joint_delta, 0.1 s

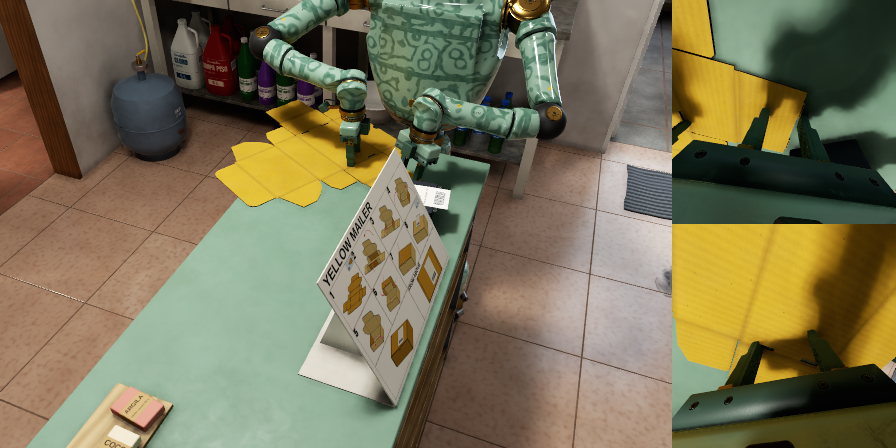R joints 74 37 -92 117 98 -98 13, 373 -116 15, -1 5 -100, -99 -14 0, 64. L joints 58 27 -72 110 85 -107 80, 426 56 18, 16 -15 -98, 48 88 -6, 39. Torso joints 344. Base. Camera 1687 353 950, -71 -28 -65, -38 93 1

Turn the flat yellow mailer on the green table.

R487502502493484514486500 L519492502509534490517497 B500500500
